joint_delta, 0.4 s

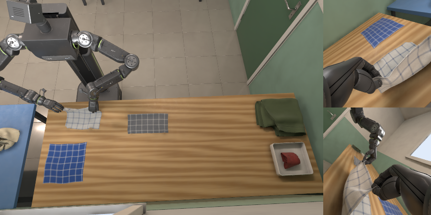R joints 48 57 -86 122 47 -4 7, 397 -30 897, 21 53 -82, 31 76 57, 0, tips 12 39 102, 18 45 105, 4 46 105, -11 42 102, -23 44 91. L joints 53 66 -72 129 55 -65 64, 402 182 896, -28 -19 -94, -96 10 26, 0, tips 13 -38 102, 17 -49 105, 3 -47 104, -10 -44 102, -23 -46 92. Torso joints 740. Base. Camera 967 634 2217, -38 2 -92, 4 100 0

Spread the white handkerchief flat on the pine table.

R591464400424528561507500t502508497i499494498m500497499r500500500l500500500 L539416497340642447375500t501493498i500507498m500502499r500500500l500500500 B500500500
